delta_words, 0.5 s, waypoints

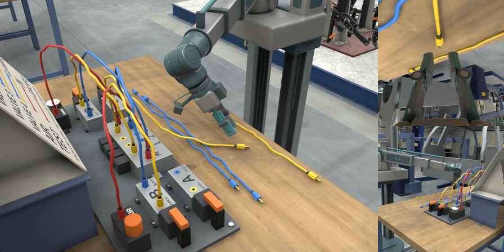R 97 564 839, 54 84 -7, 13 0 99, 22. Camera 633, -2 55 83, 100 3 0

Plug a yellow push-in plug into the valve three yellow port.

R right 22 down 48 near 7 tipnear 4 cw 2 tipright 24
